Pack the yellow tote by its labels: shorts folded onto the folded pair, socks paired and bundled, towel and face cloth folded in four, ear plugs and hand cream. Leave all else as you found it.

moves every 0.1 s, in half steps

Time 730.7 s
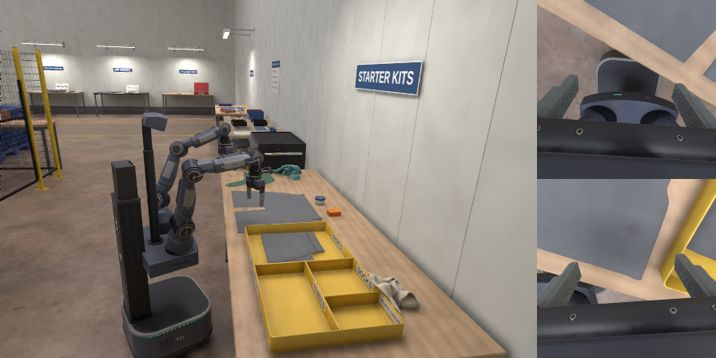C518 R485662653500600500556500417110e411615630 L435643755500600500556500417110e364617753

R498498500 L498498500
R498496500 L498496500
R498490500e500492500 L496492501e500492500
R496482501e500482500 L496484501e498482500
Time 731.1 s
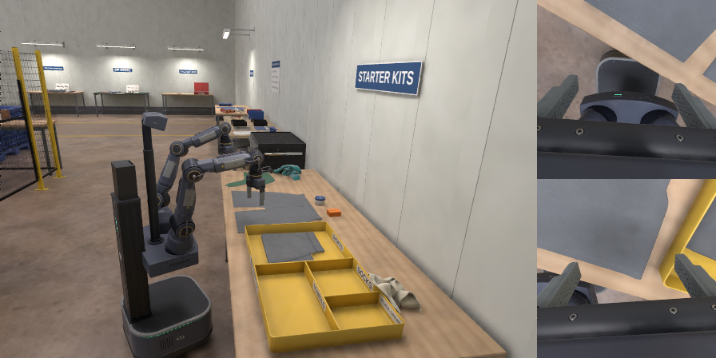C518 R485660653500600500556500417110e411614630 L435642756500600500556500417110e364617753

R496474499e500474500 L496474501e498474500
R498466500e500466500 L498466498e500466500
R498458500e500460500 L498458498e500460500
R498452500e502458502 L498452500e504460499
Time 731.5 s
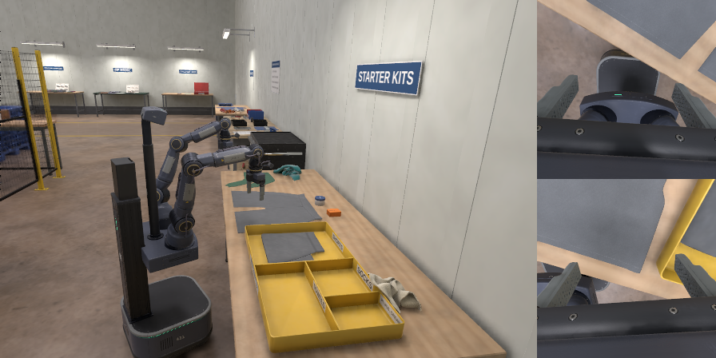C518 R485653653500600500556500417110e411607630 L435634755500600500556500417110e364610752

R498446500e502458502 L498446500e508460497
R498450500e502458502 L498450500e504460497
R498454500e500458502 L498456500e501458496
R496456501e500458500 L496458501e500458500
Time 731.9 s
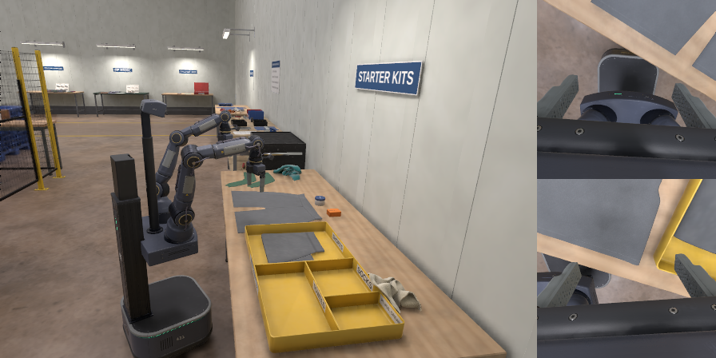C518 R485643653500600500556500417110e411598631 L435625755500600500556500417110e365600752

R496456501e500458500 L496458501e501458504
R498458498e500460500 L496458501e500460500
R498456500e502460502 L498456500e501460496
R498456500e500458502 L498456500e501458496
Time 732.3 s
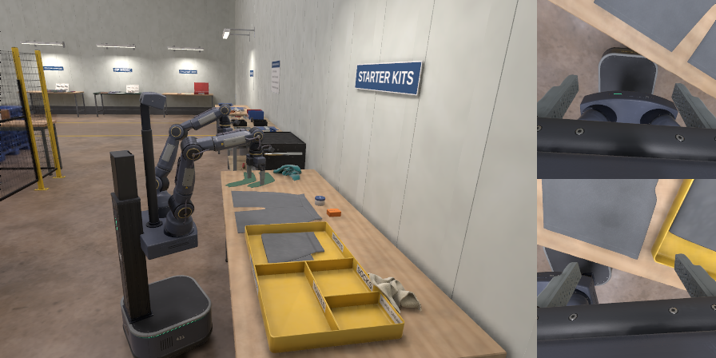C518 R485634653500600500556500417110e411588631 L435615755500600500556500417110e365591752

R496458501e500458500 L498458500e501460504
R496456501e500458500 L498456500e500458502
R498454500e500458500 L496456501e500458498
R498456500e500458502 L496458499e500458502
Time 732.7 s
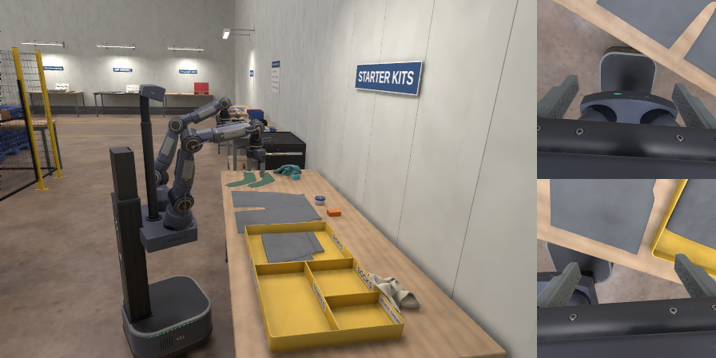C518 R485623653500600500556500417110e411579631 L435604755500600500556500417110e365581751

R498458500e500460502 L496458501e500460500
R496460501e500460500 L498458502e500460502
R496456501e500458500 L498456500e502458502
R498456500e500458500 L496458501e500458500
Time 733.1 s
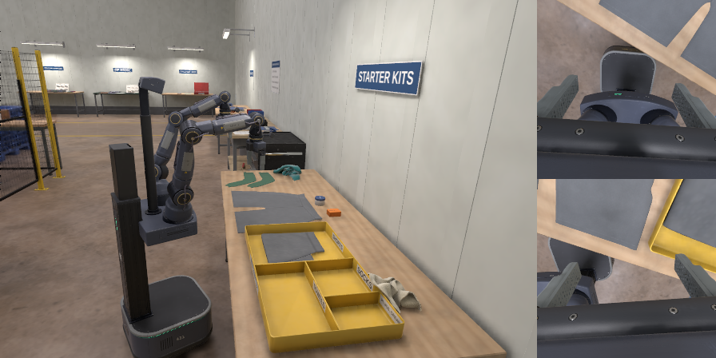C518 R485614653500600500556500417110e411570631 L435595756500600500556500417110e365572752

R498456500e502458502 L496456499e500458498
R498456498e500458500 L496456501e500458500
R496458501e500458500 L498458500e501460504
R496456501e500458500 L498456500e502460502
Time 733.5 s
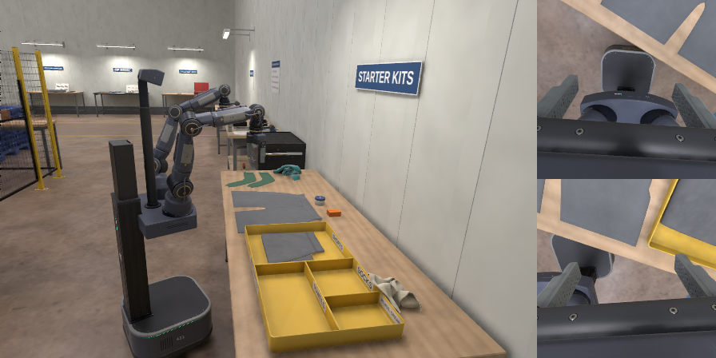C518 R485605653500600500556500417110e411560631 L435586755500600500556500417110e365563752

R496456501e500458500 L496456501e500458500
R498454498e500458502 L496456501e500458500
R498456500e500458502 L496458501e500460502
R498456502e502458500 L498456500e502458502
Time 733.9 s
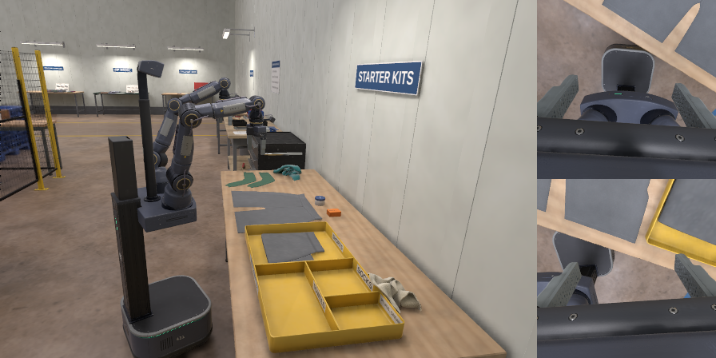C518 R485595653500600500556500417110e411551631 L435576756500600500556500417110e365553752

R496460501e500458500 L498460500e500458502
R496464499e498458500 L496464499e496458503
R496470501e498462500 L496470501e494460503
R496478501e500474500 L496478501e496474503
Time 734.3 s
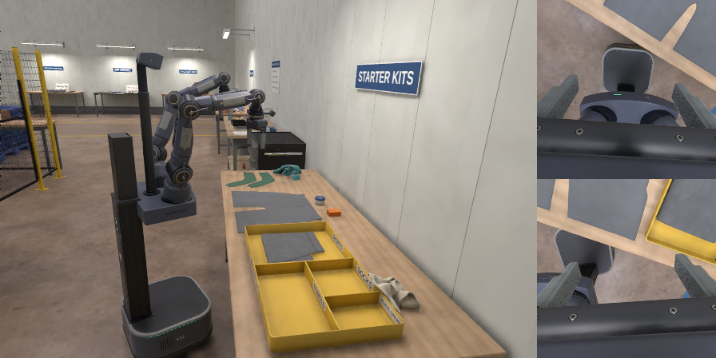C518 R485588653500600500556500417110e411541630 L435569756500600500556500417110e364544753

R496486501e502488500 L496486501e500488500
R498492500
hold
hold
hold
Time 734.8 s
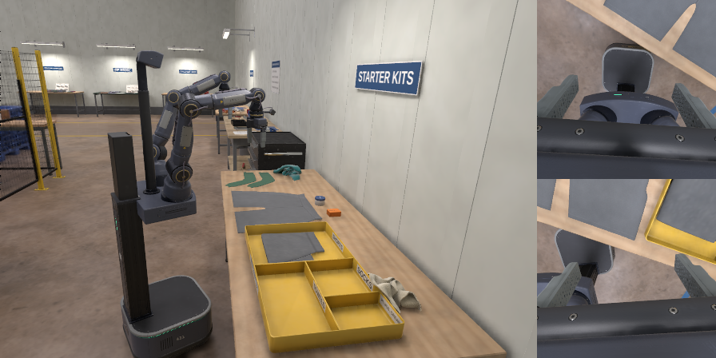C518 R485587653500600500556500417110e411540630 L435568756500600500556500417110e364542753

B501503497
B504509489
B508517479
B512525469
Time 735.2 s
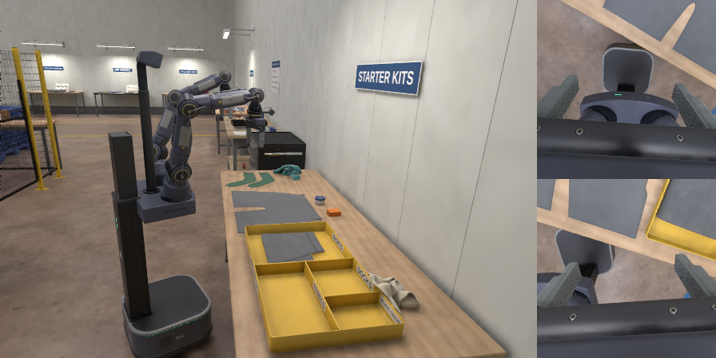C518 R483587653500600500553500415110e408540633 L437568756500600500553500415110e366542756

B516533460
B519540451
B522545444
B526550437
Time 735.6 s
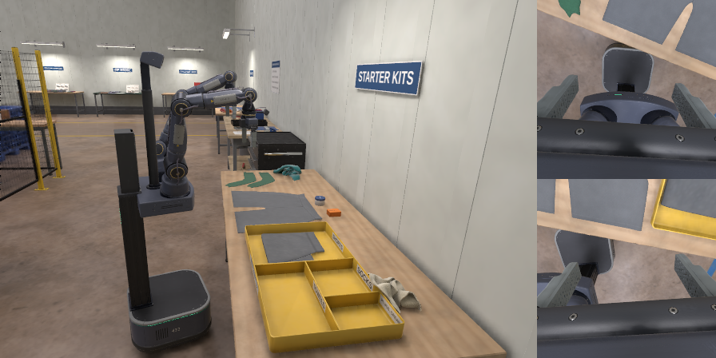C518 R475587652500600500540500408110e398540643 L444568762500600500540500408110e374542772

B528553433
B530558427
B531560425
B532561423
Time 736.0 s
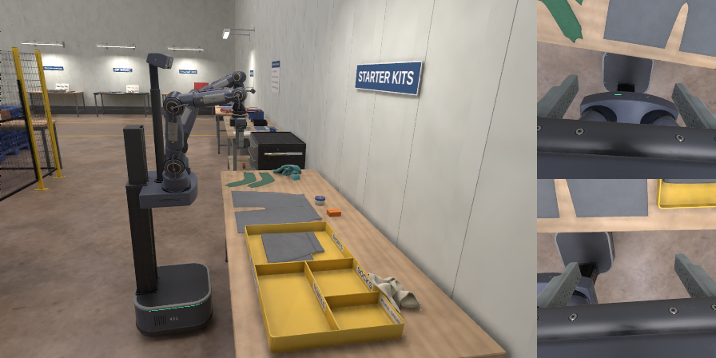C518 R463587654500600500519500402110e386540662 L457568767500600500519500402110e390542792

B531560424
B531560424
B529557429
B529556430
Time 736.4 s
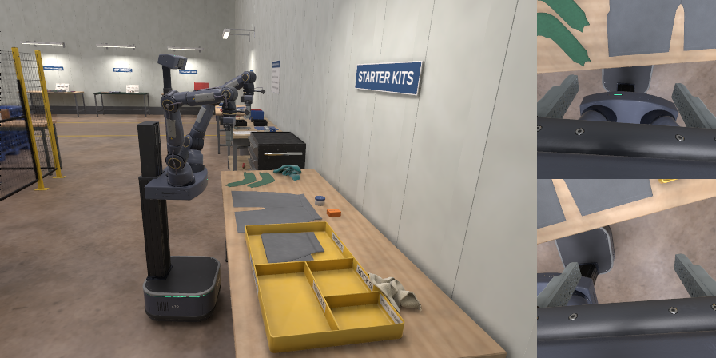C518 R451587658500600500496500400110e378540683 L471568770500600500496500400110e412542809

B526551436
B523547442
B520541450
B517533459
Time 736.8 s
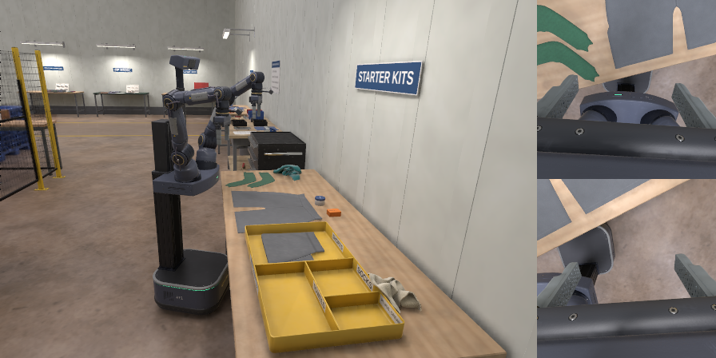C518 R443587664500600500479500402110e375540701 L483568771500600500479500402110e431542819

B513526467
B508518477
B505511486
hold
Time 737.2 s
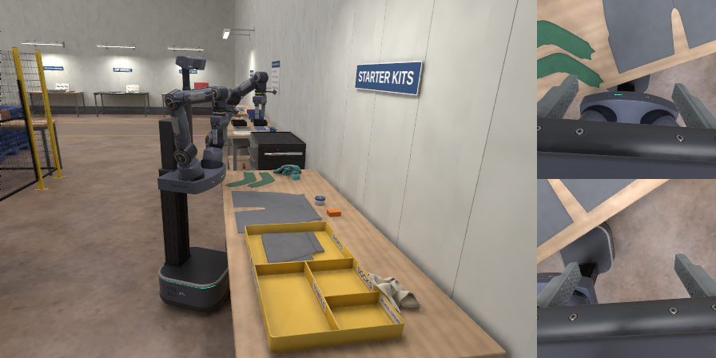C518 R440587666500600500471500404110e375540709 L487568770500600500471500404110e440542822

hold
hold
hold
hold
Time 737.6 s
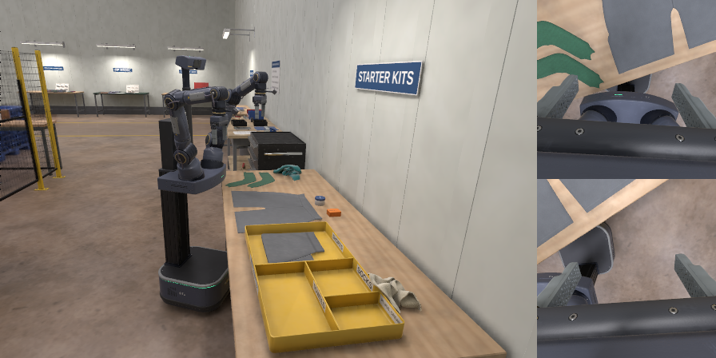C518 R439587666500600500471500404110e375540709 L487568769500600500471500404110e440542822

hold
hold
R499500506500498500500 L501502504
R502502514500496500500 L505506503500502498500
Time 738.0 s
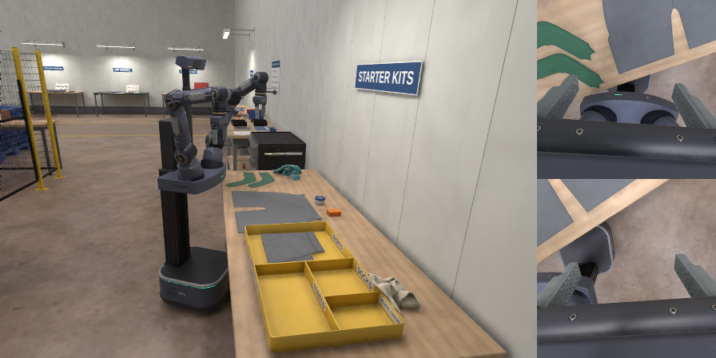C518 R440587667500600500472500404110e375540709 L488569769500600500471500404110e440542822

R506504523500492500500 L511510504498506498500
R509506533500490500497 L515516506498510498497
R513510542500486500500 L522524509498512498500
R517514552500482500500 L530530507495514497494
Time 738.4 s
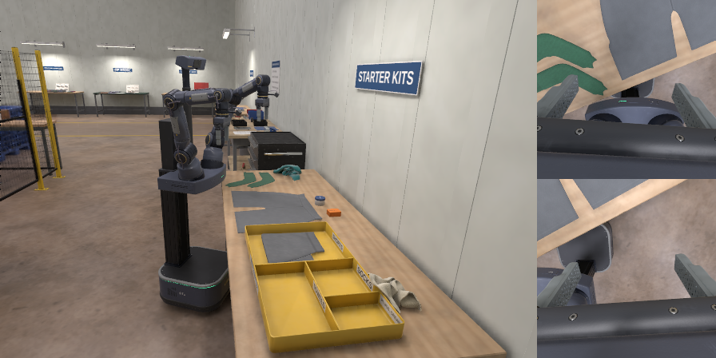C518 R442589674499600500481500402110e374540709 L492573770501600498463499407106e441543824

R520520562500478498500 L536536508493516495500
R522524571500474500493 L540542510493518495500
R522526575500470500500 L540546510495520495500
R525530577500470500497 L542548509495522493495
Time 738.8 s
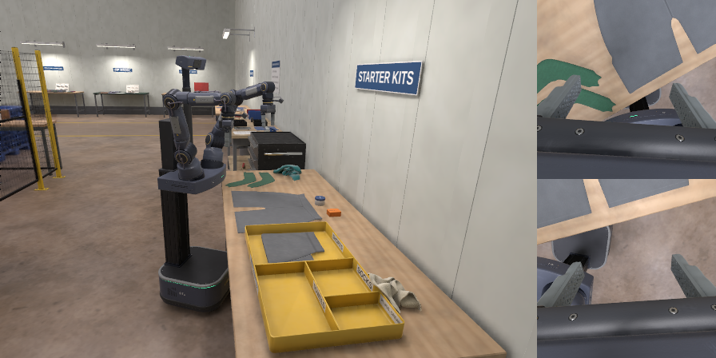C518 R448595689499600500502500400100e372540710 L501583771504600494450497413099e443543827

R522532575500470500500 L542548507493522493500
R522534575502470500500 L542550507493522495497
R520536576502470498500 L542552507493522495500
R520536572500470498495 L540552508493522493500
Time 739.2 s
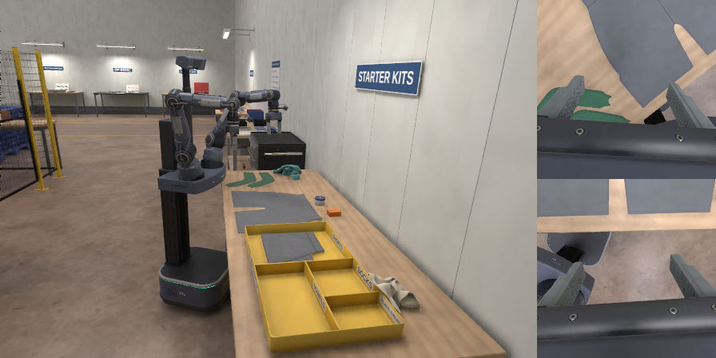C518 R453604706500600500525500403095e374540710 L511595773507599488436495424096e447545830

R518536572500468500500 L538552508493522493500
R515538570500470500497 L535552506493522495495
R515540566502470500500 L535554504493522495500
R513542567502470500500 L535554506493522493497
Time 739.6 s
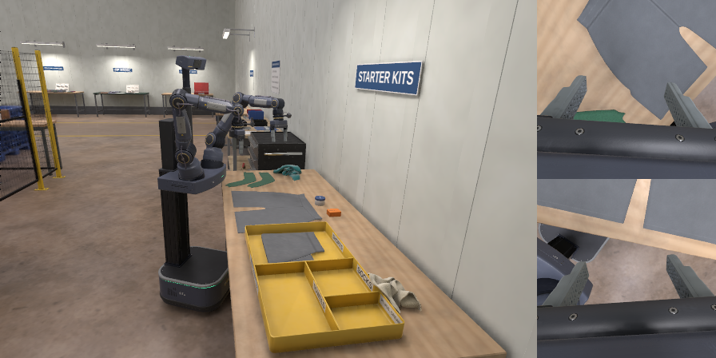C518 R457613721500600500547500412092e380539710 L520607774508598481423494436088e452548832

R513544565500470500500 L534554507493522493500
R510542563500470500495 L531552505493522493497
R510544561500470500500 L531554505495522495500
R508546562500468498500 L529556503495522495500
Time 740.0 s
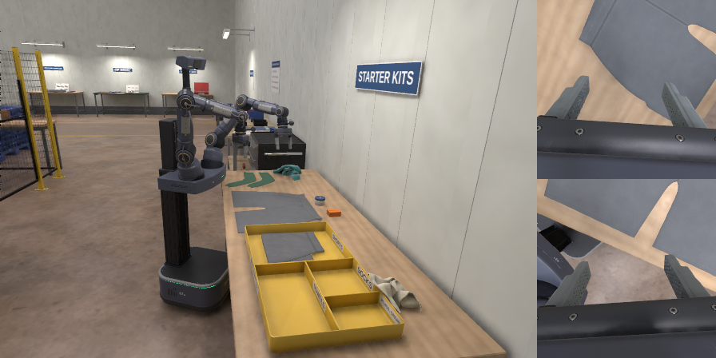C518 R460623734499600499566500425087e388540711 L527620774508597476413495451085e458552834

R506548560502470498500 L529556503493522493500
R504548560502470500495 L527556504493522493495
R503548556500470500500 L525554504493522495500
R503548556500468500497 L525556502493522495497
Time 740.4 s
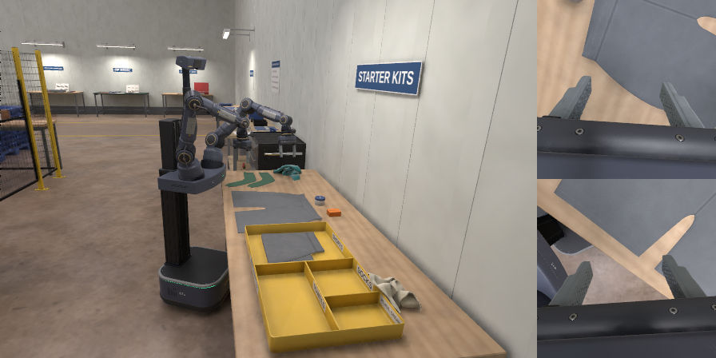C518 R461634747500600499582500442079e398541713 L533632775507595469406496466077e465558836

R498548553500470500500 L523556502493522493500
R496550551500470500500 L521558503493522493500
R496552551502470498500 L521558503493522495500
R494552550502470498497 L521558503493520495500
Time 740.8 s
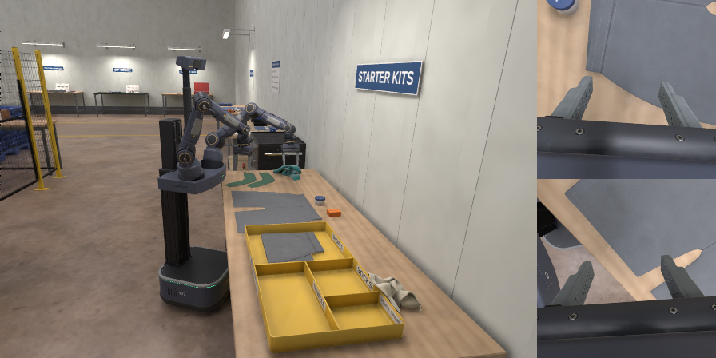C518 R461645759500600500593500463076e408543717 L539646776505593463401499483077e472566838

R494552548500472500500 L518558501493518497500
R491552546500476500500 L516558501496516499497
R491556546500480500500 L516560499496514499497
R491558544502482500500 L514560500494514499497
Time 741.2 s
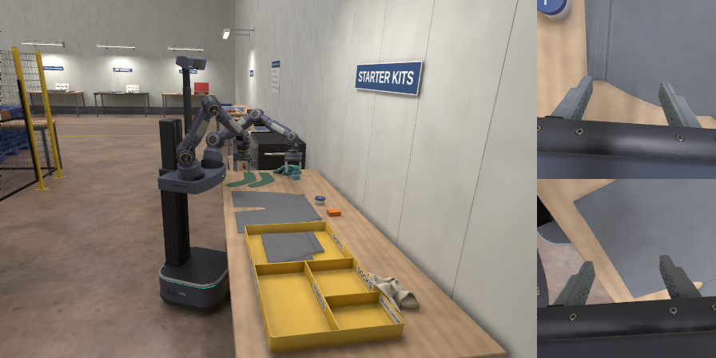C518 R460658769500600499598500480076e419547723 L543659776502591459400500495077e479576839

R491562542502482500500 L514562500494514501497
R490564540500482498500 L514560498494514501500
R488566538500482498500 L512562498494514499500
R488568536500484500500 L512562498494514499500
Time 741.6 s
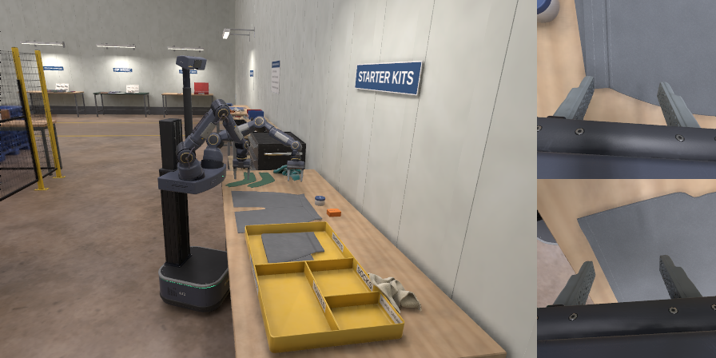C518 R458672778500600499600500494076e431553733 L546673775496589455400499506074e485588839

R487566534500484500500 L510558498494512499500
R487564532502484500500 L508558497494512499500
R488556526502486500500 L506552497496510499500
R489548522500488500500 L506542497498508498500
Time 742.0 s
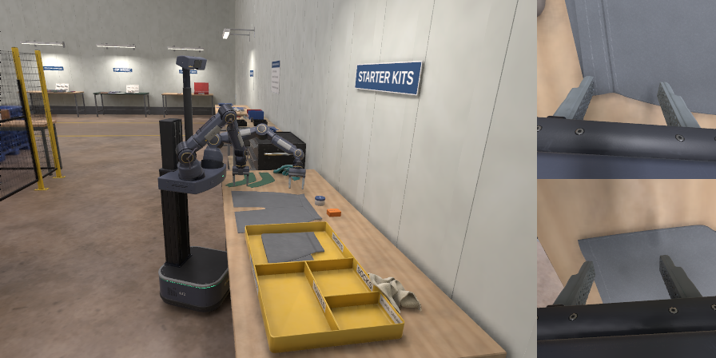C518 R456686784500600500600500505076e439561743 L548685775492587452401500515074e489601837

R490538516500490498500 L504532497498508500500
R492530511500494498500 L502526498498506500500
R493518507502496500500 L500516498498504498500
R495510505 L498508498
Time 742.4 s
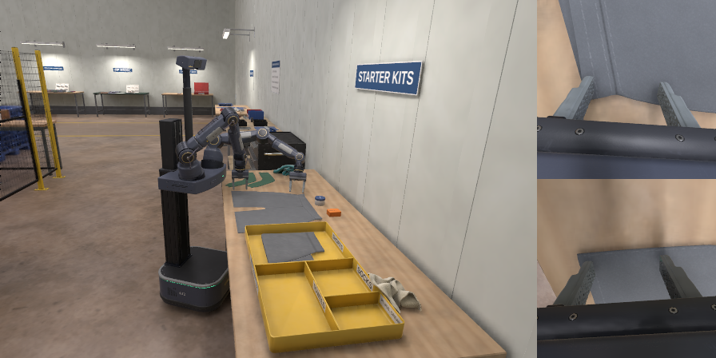C518 R455692787500600500600500510076e442565749 L549691775491587451402500519074e490608836

R496504501500498500500 L498504498500500500500
hold
hold
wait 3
R496498499 L496494499
